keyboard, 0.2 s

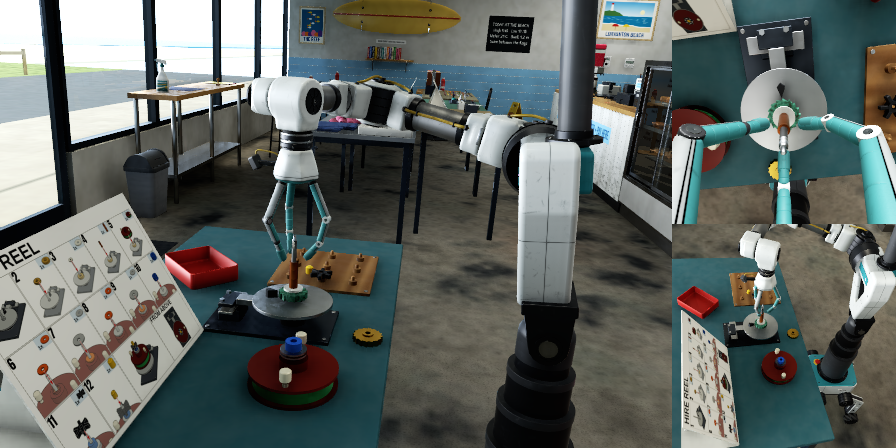R -63 385 1053, 0 100 0, 71 0 70, 39, tips 0 -26 199, 23 13 200, -23 13 199. Base. Camera 540, 1 29 96, 100 -5 0

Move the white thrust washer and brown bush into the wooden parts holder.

> f31 s1
